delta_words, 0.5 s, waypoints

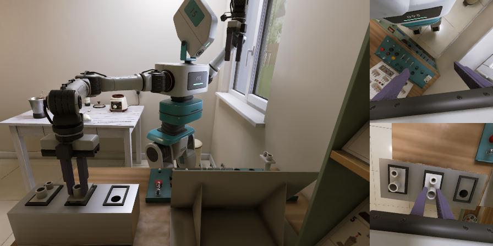R -292 379 457, 0 100 0, 100 0 6, 25. L 246 -7 1023, 0 100 0, 59 0 81, 128. Base. Camera 539, 2 33 94, 100 -5 0

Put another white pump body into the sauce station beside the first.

R down 6 away 1 tipaway 0 close 24 L away 1 B500500500
